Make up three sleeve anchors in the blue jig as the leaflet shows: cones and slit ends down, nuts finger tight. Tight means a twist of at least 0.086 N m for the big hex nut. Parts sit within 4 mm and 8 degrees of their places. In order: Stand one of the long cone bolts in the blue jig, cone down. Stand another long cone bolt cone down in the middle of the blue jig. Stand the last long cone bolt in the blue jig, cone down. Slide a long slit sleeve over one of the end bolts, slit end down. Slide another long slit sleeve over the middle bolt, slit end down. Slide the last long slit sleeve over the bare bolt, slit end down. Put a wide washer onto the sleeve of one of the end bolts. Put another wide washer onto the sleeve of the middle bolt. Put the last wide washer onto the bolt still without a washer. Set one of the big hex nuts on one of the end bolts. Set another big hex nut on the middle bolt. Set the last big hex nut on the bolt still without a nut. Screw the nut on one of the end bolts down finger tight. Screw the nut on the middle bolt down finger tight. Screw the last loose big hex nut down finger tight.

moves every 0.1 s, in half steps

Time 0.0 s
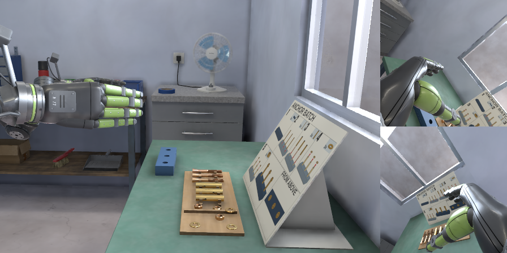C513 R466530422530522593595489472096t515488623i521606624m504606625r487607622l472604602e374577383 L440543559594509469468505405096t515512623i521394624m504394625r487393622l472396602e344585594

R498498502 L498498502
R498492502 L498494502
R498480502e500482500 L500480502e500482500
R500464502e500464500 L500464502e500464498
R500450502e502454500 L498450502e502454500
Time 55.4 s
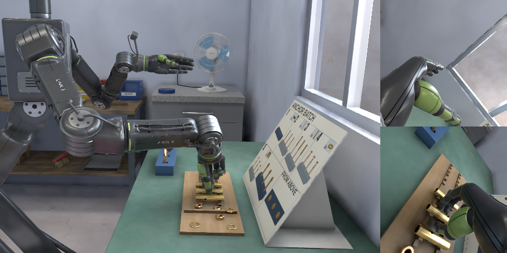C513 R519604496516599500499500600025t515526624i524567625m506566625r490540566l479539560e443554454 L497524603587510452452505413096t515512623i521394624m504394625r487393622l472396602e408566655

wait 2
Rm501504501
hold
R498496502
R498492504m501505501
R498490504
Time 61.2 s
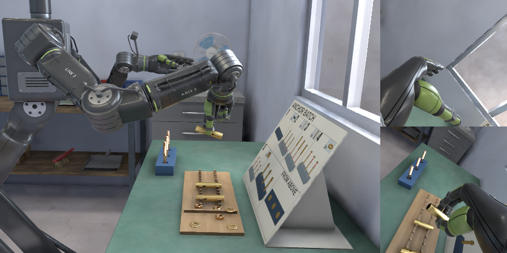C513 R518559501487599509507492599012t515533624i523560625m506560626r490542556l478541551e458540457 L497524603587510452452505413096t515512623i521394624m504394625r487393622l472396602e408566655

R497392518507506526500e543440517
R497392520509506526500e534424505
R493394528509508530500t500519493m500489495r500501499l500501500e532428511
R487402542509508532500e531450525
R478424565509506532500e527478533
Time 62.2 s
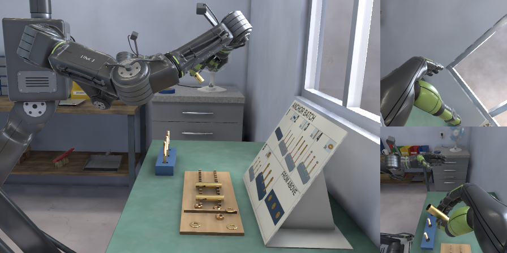C513 R506524533440575527526486596011t514533624i523560625m506560626r490543556l478542551e471528469 L497524603587510452452505413096t515512623i521394624m504394625r487393622l472396602e408566655

R461500601509506526500
R461504601509506528500
R463512599509508530500
R463524595509508530500
R465546585509508530500
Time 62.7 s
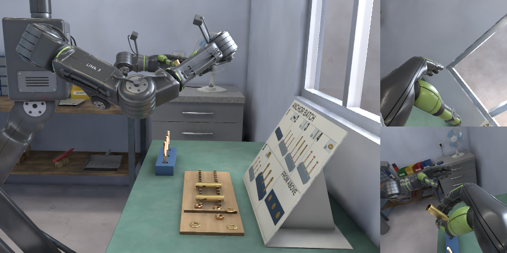C513 R495526561424555536535487593011t514533624i523560625m506560626r490543556l478542551e471539479 L497524604587510452452505413096t515512623i521394624m504394625r487393622l472396602e407566655

R468566575509508530500
R476584559509508530500
R479596549509508528500
R479602541509506526500
R479602539507506526500
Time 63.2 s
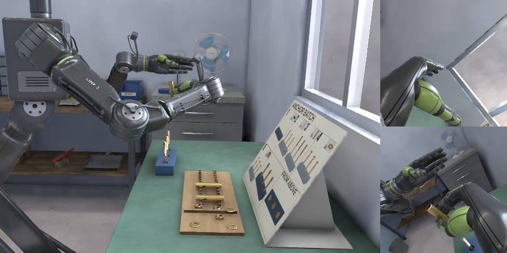C513 R489548577415529544543490590011t514533624i523560625m506560626r490543556l478542551e463556486 L497524604587510452452505413096t515512623i521394624m504394625r487393622l472396602e407566655

R481600537507508526500
R483592533507506524500t502519493i498491496
R485572526505504518500
R489548518502504512500
R494524510
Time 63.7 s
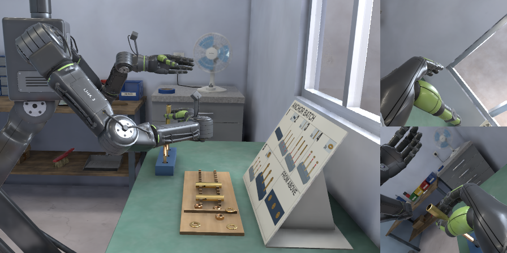C513 R485569586413510549549494587011t514533624i522560624m506560626r490543556l478542551e455567495 L497524604587509452452505413096t515512623i521394624m504394625r487393622l472396602e407566655

R498506502
hold
hold
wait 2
R498498498
R498498496
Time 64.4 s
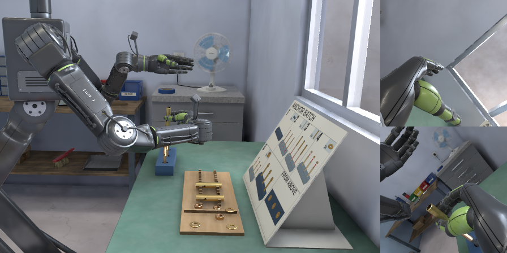C513 R485570586414510550549495587011t514533624i522560624m506560626r490543556l478542551e454568495 L497524604587509452452505413096t515512623i521394624m504394625r487393622l472396602e407566655

hold
hold
hold
R500498496496500498500
R502498492492500496500
R502500490490500494500
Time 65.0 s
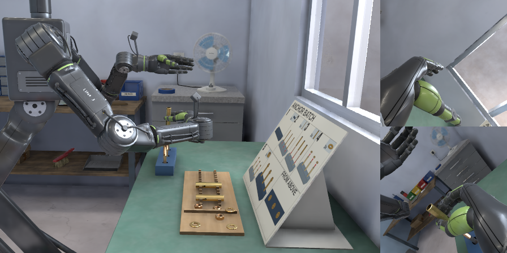C513 R486571585414513549549497587011t514533624i522560624m506560626r490543556l478542551e455567494 L497524604587509452452505413096t515512623i521394624m504394625r487393622l472396602e407566655

R502504492492500494500t503520493i500492498
R500504496
R498506498498500500500
hold
hold
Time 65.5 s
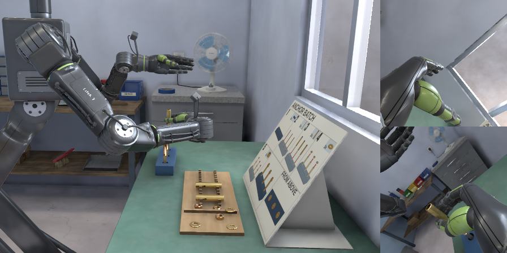C513 R486573584414516549549499587012t515533624i524560625m506560626r490543556l478542551e455566492 L497524604587509452452505413096t515512623i521394624m504394625r487393622l472396602e407566655

hold
R498500502
R496502504
R496502504
R498504502
R498504502
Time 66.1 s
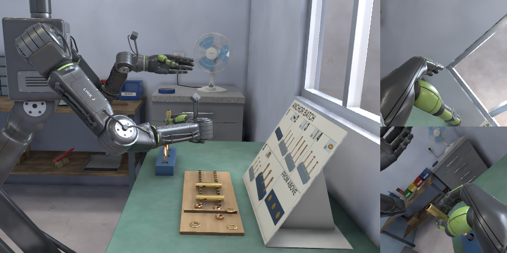C513 R486574585414516549549499587012t515533624i524560625m506560626r490543556l478542551e455567493 L497524604587509452452505413096t515512623i521394624m504394625r487393622l472396602e407566655

R498504502
R498506500
R498506498
hold
R498500498
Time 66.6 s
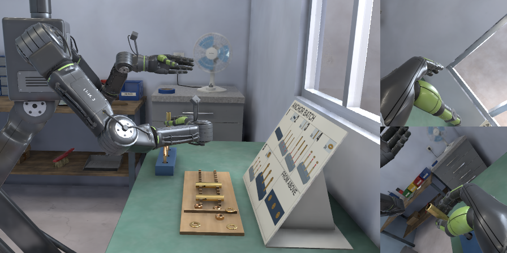C513 R486575585414516549549499587012t515533624i524560625m506560626r490543556l478542551e455567494 L497524604587509452452505413096t515512623i521394624m504394625r487393622l472396602e407566655

hold
hold
R498518500
R498538500
R496548500e500504514
R496550498
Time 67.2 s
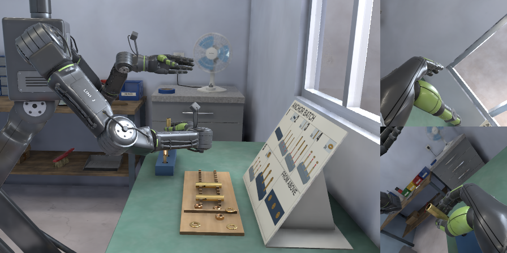C513 R486582585414516549549499587012t515533624i524560625m506560626r490543556l478542551e454568496 L497524604587510452452505413096t515512623i521394624m504394625r487393622l472396602e408566655

R498544498
R498532500500500498500
R498522500
R498514500i498491496
R498506498
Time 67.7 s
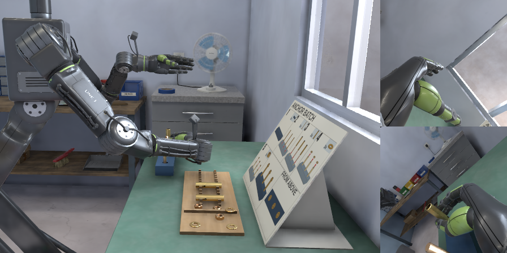C513 R486591585414516549549499587011t515533624i523560625m506560626r490543556l478542551e454569500 L497524604587509452452505413096t515512623i521394624m504394625r487393622l472396602e408566655

hold
hold
R500498500
R502500500
R500502500
